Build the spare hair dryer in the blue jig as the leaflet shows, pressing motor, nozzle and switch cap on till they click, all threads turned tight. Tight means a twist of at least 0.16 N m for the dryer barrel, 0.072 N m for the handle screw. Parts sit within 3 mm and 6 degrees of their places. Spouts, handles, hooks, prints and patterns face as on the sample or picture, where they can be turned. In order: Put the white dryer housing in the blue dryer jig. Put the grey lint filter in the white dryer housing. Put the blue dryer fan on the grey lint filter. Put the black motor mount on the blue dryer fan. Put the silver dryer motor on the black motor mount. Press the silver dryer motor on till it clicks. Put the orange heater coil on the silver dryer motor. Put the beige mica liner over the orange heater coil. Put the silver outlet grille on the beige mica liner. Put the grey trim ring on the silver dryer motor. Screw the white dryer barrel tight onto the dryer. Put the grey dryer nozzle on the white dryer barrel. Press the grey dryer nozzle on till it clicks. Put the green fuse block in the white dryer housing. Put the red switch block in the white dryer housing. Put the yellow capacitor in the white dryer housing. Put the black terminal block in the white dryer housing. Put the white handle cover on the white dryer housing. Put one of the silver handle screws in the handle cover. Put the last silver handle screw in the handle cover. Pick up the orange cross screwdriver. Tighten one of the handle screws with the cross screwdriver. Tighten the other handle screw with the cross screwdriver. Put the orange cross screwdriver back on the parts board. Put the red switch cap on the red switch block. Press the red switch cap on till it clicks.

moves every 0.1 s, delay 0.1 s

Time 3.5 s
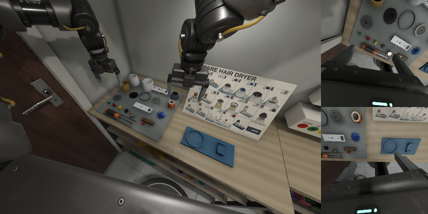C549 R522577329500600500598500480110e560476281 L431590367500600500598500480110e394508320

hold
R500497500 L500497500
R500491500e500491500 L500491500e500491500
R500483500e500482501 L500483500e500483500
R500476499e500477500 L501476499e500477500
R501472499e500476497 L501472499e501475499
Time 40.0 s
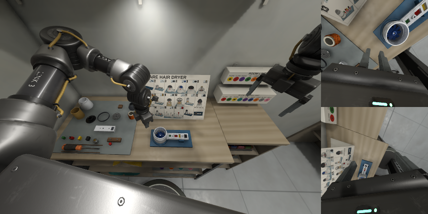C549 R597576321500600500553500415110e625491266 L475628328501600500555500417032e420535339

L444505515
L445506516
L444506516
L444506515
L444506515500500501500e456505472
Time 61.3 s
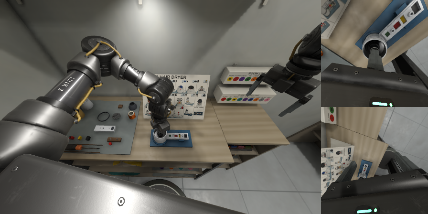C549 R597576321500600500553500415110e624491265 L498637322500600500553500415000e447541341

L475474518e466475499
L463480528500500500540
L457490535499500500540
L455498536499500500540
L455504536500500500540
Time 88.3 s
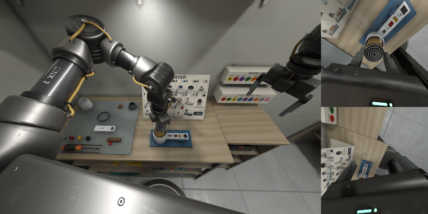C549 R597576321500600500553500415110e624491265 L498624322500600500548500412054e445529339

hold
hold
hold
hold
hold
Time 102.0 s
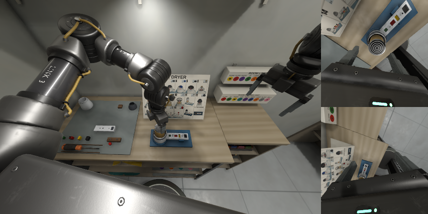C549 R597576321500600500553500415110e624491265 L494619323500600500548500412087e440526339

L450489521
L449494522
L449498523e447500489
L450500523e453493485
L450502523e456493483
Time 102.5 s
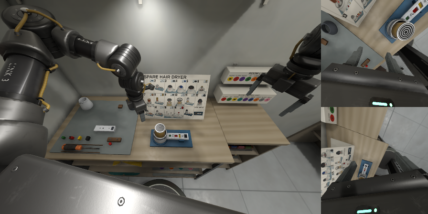C549 R597576321500600500553500415110e624491265 L469614334500600500548500412067e412523334

L450503523e458500483
L450504522e459506483
L449504523
L450504523
L450504523
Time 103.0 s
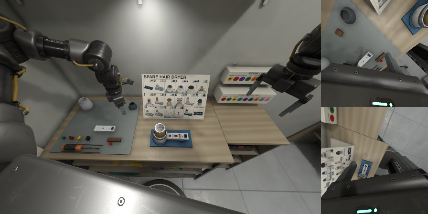C549 R597576321500600500553500415110e624491265 L443616346500600500548500412067e390523325

L450504523
L450505523e478505485
L450505523e482506487
L451505523e484509489
L451505523
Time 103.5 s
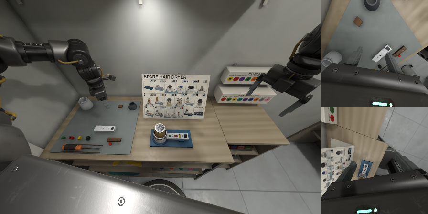C549 R597576321500600500553500415110e624491265 L416618357501600500548500412067e376528316

L450505524
L450505523
L451506523
L452507523
L452509524
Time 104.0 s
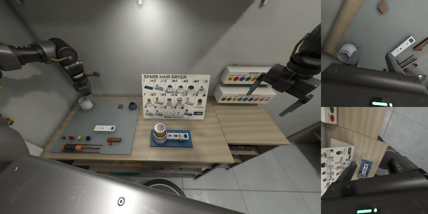C549 R597576321500600500553500415110e624491265 L390621369501600500548499412067e372532314

L452510524
L452513524
L456519521500500501500
L463523518
L477522513
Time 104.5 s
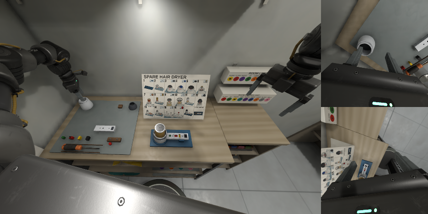C549 R597576321500600500553500415110e624491265 L364627380501600499548499412067e380540323

L489518508
L498511503
L500504501
hold
hold
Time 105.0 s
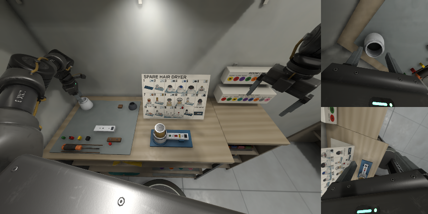C549 R597576321500600500553500415110e624491265 L357635383500600500548500412067e388551328

hold
hold
L501504500
L501508500
L500510500
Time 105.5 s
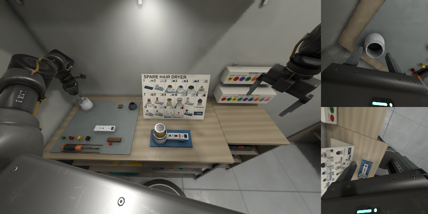C549 R597576321500600500553500415110e624491265 L358635384500600500548500412067e388551328

L500510500
L500507500
L500504500
hold
hold
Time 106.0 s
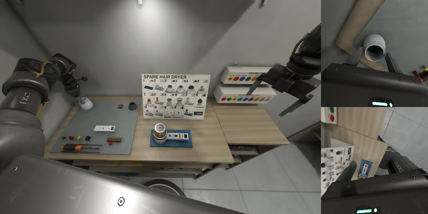C549 R597576321500600500553500415110e624491265 L358640384500600500548500412067e389554329

hold
L500500500500500500476
hold
hold
hold
hold
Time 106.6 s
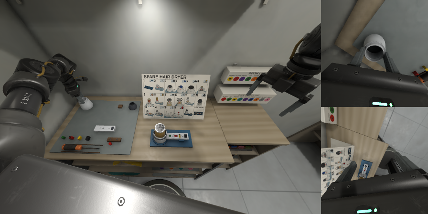C549 R597576321500600500553500415110e624491265 L358640384500600500548500412054e389555329

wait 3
L501492499
L504483498e495487498
L515473493
L528468487
L539468481
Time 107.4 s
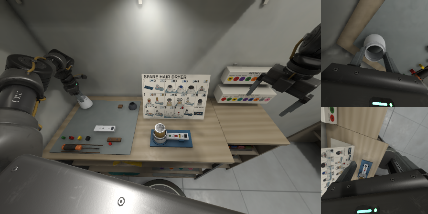C549 R597576321500600500553500415110e624491265 L360634382500600500548500412054e385549326

L546473478
L549478477
L550483477500499499500e488485487
L552485477e495482492
L553486475499499499500e500483496
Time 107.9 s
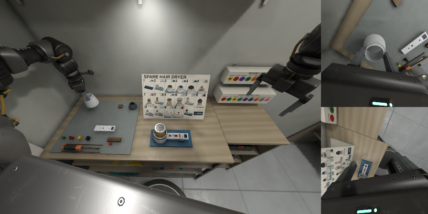C549 R597576321500600500553500415110e624491265 L383620373499600501548501412054e372537315

L553487474e505482500
L553488474e508484503
L553488475e513484507
L553489475e517485510
L553489475499499499500e521481511
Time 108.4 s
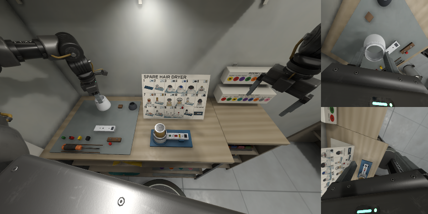C549 R597576321500600500553500415110e624491266 L411613361499600501549501413054e374528315

L553490475e524481512
L553489475499499499500
L552490475
L553490475498499500500
L553490475499499500500e539485516
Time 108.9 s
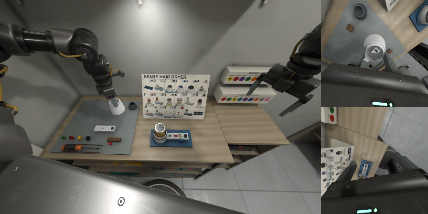C549 R597576321500600500553500415110e624491266 L438607349500600501550501413054e386519321

L553489475499499500500e541485515
L553488474499499499500e543486513
L553489474499499499500e546486511
L552490476500498500500e548486509
L553493476e552489508
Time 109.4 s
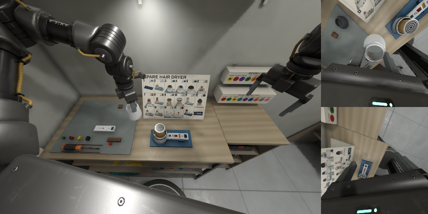C549 R597576321500600500553500415110e624491266 L465602336500600500551500414054e408512329

L553497476499499499500e553493506
L550505476499499499500
L546512478
L535521484
L521527491
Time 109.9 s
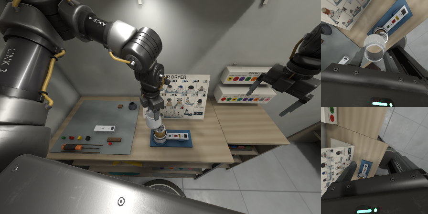C549 R597576321500600500553500415110e624491266 L492602324500600500553500415054e436510333

L508532496
L501533499
L499529500
L500522500e506514504
L500512500
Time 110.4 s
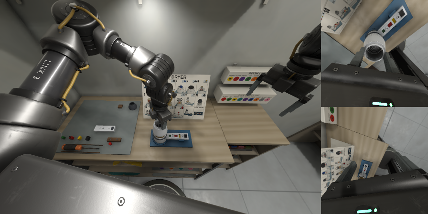C549 R597576321500600500553500415110e624491265 L498618322500600500553500415054e445522337

hold
L499500500500499500500
hold
hold
hold
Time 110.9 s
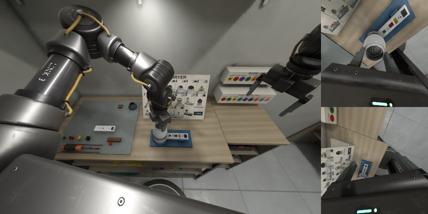C549 R597576321500600500553500415110e624491266 L498621322500600500554500416054e446523338

hold
L500502499
L500505499
L500506500
L500504501500502500500
L500502500500513500500
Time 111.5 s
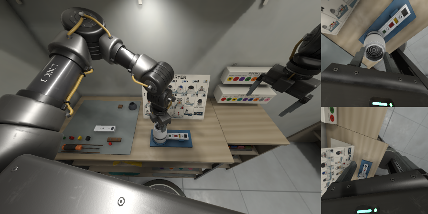C549 R597576321500600500553500415110e624491266 L498623322500600500554500416054e446525338

L500501499501526500500
L500500499500540500500
L499500500500550500500e501495498
L499500500500556500500
L499500499500557500500
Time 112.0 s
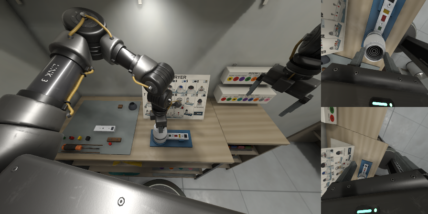C549 R597576321500600500553500415110e624491265 L498623322500600500503500400054e447524338

L500500499500556500500e503494498
L500500500500557500500
L499500500500558500500
L499500500500557500500e502495498
L499500500500556500500
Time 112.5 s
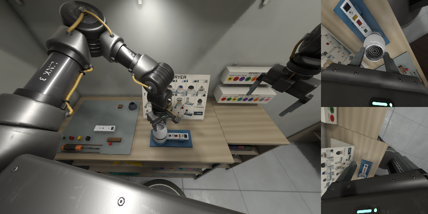C549 R597576321500600500553500415110e624491265 L498623322500600500416500447054e447522337

L500500500501556500500
L500500500501558500500e504494497
L500500500500557500500
L499500500500557500500
L499500500500557500500e502494498
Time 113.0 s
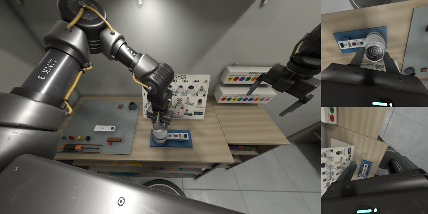C549 R597576321500600500553500415110e624491265 L498623322500600500410500544054e449519336

L500500500500557500500
L500500500500556500500
L500500500500557500500e503494497
L500500500500557500500
L500500499500556500500
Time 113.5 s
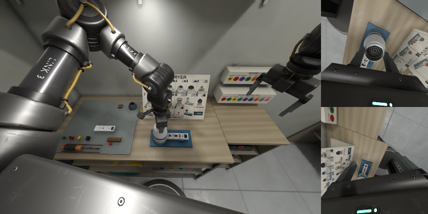C549 R597576321500600500553500415110e624491265 L498623322500600500492500600054e451516335

L500500499500557500500e504494497
L500500500500557500500
L500500500500557500500
L500500499500557500500e503495497
L500500499500556500500
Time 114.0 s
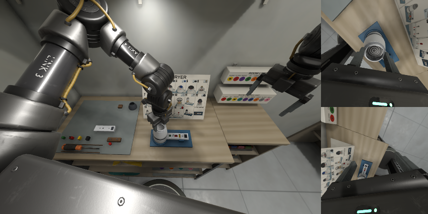C549 R597576321500600500553500415110e624491265 L498624322500600500581500559054e452514333

L500500499500546500500
L500500500499534500500
L499500500499520500500
hold
hold
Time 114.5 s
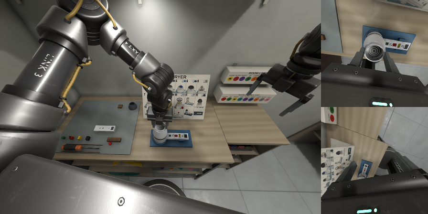C549 R597576321500600500553500415110e624491265 L498623322500600500600500490054e453512333

hold
L500500499500500500513
hold
hold
hold
hold
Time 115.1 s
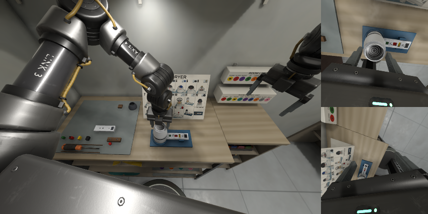C549 R597576321500600500553500415110e624491265 L498624322500600500599500489067e453512333

hold
L500500500500493500500e502498499
L500500500500481500500
L500499500500467500500
L499499500500454500500
L499500500500447500500e497504502
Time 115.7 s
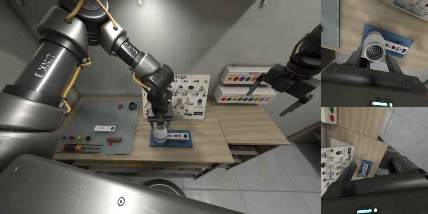C549 R597576321500600500553500415110e624491266 L498624322500600500599500515067e453512333

L500500500500444500500
L500500500500443500500
L500499500500442500500e496504503
L500500500500443500500
L500500500500444500500
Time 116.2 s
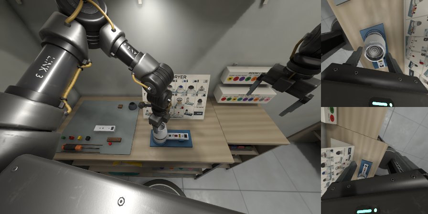C549 R597576321500600500553500415110e624491265 L498623322500600500540500592067e451515334

L499500500500443500500e498504502
L500500500500443500500
L500500499500443500500
L500500499500443500500e498505502
L500500500500444500500
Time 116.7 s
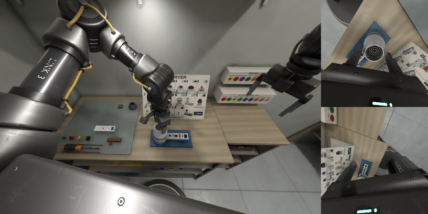C549 R597576321500600500553500415110e624491266 L498624322500600500442500582067e450518336

L500500500500443500500
L500500500500442500500e498505502
L500500500500444500500
L500500500500449500500
L500501499500459500500e499503501
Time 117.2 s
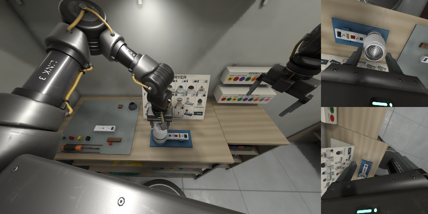C549 R597576321500600500553500415110e624491265 L498624322500600500400500493067e448521337

L499501500500472500500
L500500500500488500500
hold
hold
L500500500500500500476
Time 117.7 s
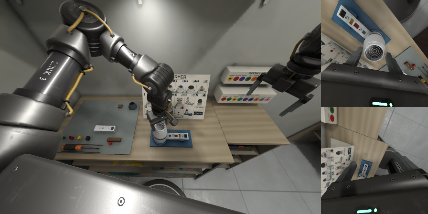C549 R597576321500600500553500415110e624491265 L498624322500600500412500453067e448521337

hold
hold
hold
hold
hold
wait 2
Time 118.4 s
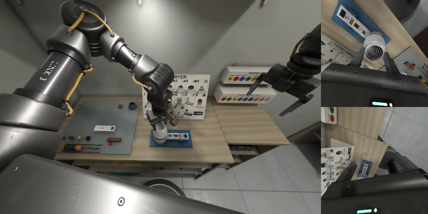C549 R597576321500600500553500415110e624491265 L498624322500600500412500452054e448521337

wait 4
L498500499
hold
hold
hold
L499500500499513501500
L499500500499527501500
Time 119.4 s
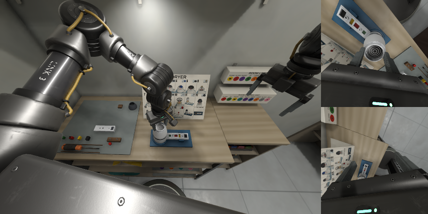C549 R597576321500600500553500415110e624491265 L498624322501600501412501452054e447521337

L499500499500541501500
L499500499500551500500e504493497
L499500500500556500500
L499500500500557500500
L499500500500557500500
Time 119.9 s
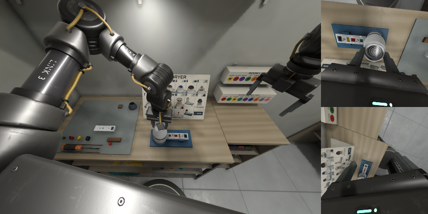C549 R597576321500600500553500415110e624491265 L497624322500600500403500525054e448519336

L499500500500557500500e504494497
L499500500500557500500
L500500499501557500500
L500500499501557500500e505494497
L500500500500557500500
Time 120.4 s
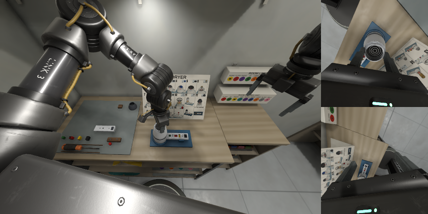C549 R597576321500600500553500415110e624491265 L497624322500600500471500596054e450517335

L499500500500557500500
L499500500500558500500e503495497
L499500500500558500500
L500500500500558501500
L500500500500557501500e505495497
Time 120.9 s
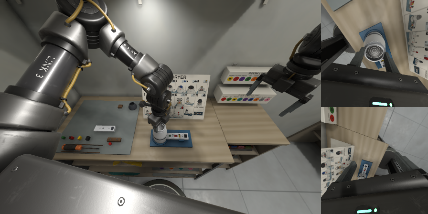C549 R597576321500600500553500415110e624491265 L497624322501600500568500574054e451514334

L499500500500554500500
L499500499500546500500
L499500499500536500500e504495497
L500500500500520500500
L500500500500507500500
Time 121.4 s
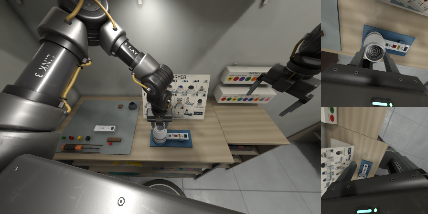C549 R597576321500600500553500415110e624491265 L497624322500600500600500494054e453512333

hold
hold
L499500500500500500512
hold
hold
hold
